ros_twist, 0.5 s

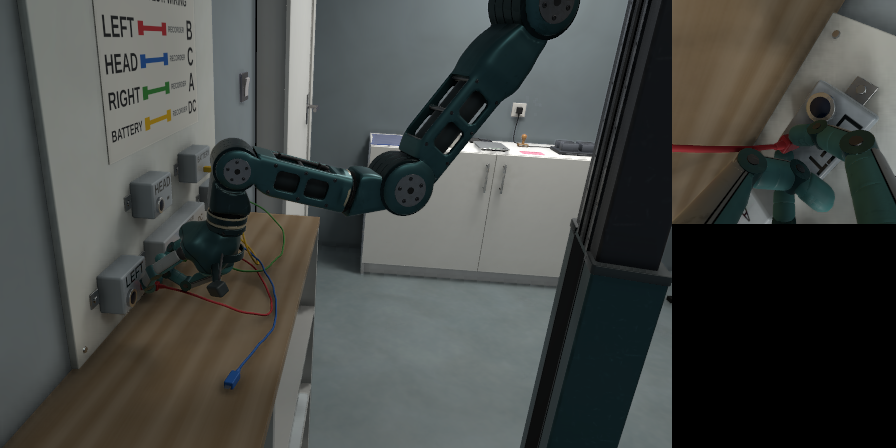R 582 287 70, 73 17 -66, 64 15 75, 22, tips 0 29 106, 12 7 148, -12 7 148. Base. Camera 128 901 455, 25 -91 -35, -96 -28 6

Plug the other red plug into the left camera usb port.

twist: {linear: {x: 0.000, y: 0.001, z: 0.000}, angular: {x: 0.00, y: 0.00, z: 0.00}}
gripper: {position: 0.035}
thumb: {thumb_x: 0.000, thumb_y: 0.000, thumb_z: -0.002}
index: {index_x: 0.046, index_y: 0.027, index_z: 0.011}
middle: {middle_x: -0.046, middle_y: 0.027, middle_z: 0.011}
cmd_vel: {linear: {x: 0.000, y: 0.000}, angular: {z: 0.000}}
